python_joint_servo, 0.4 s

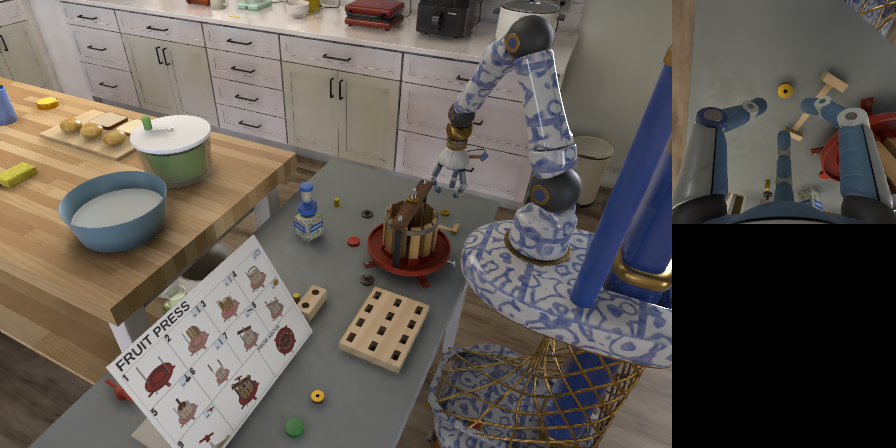R joints 31 23 -8 126 7 31 -132, 349 -218 880, 0 1 -100, 3 100 1, 45, tips 0 -31 147, 26 15 147, -27 15 147. Torso joints 534. Base. Camera 73 1051 1703, 38 -70 -61, -89 -47 -1
arm.servo_j([0.533, 0.404, -0.138, 2.201, 0.127, 0.547, -2.310])
arm.gripper.move(0.045)
arm.move_thumb(0.000, -0.031, 0.147)
arm.move_index(0.026, 0.015, 0.147)
arm.move_middle(-0.027, 0.015, 0.147)
torso.move(0.534)
base.move(0.000, 0.000, 0.000)

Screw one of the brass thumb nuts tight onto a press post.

arm.servo_j([0.563, 0.529, -0.098, 2.215, 0.153, 0.401, -2.329])
arm.move_index(0.026, 0.016, 0.147)
arm.move_middle(-0.026, 0.016, 0.147)
